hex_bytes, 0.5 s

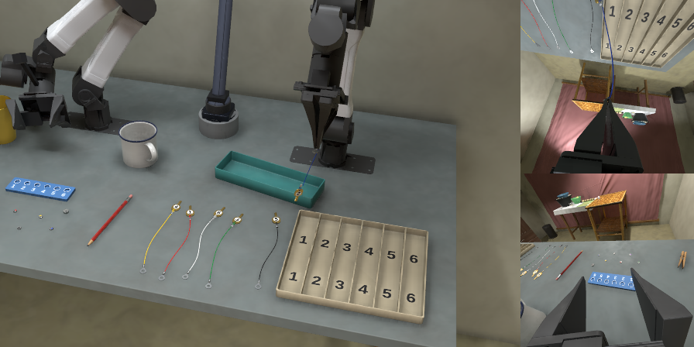R -480 805 1244, 11 33 -94, -99 1 -12, 75. L 120 681 1008, -15 76 -63, 96 -3 -27, 2. Camera 1731, 1 60 80, 100 -2 0

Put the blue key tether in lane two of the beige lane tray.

800800800800800800000680A6598A8AF816922FFF
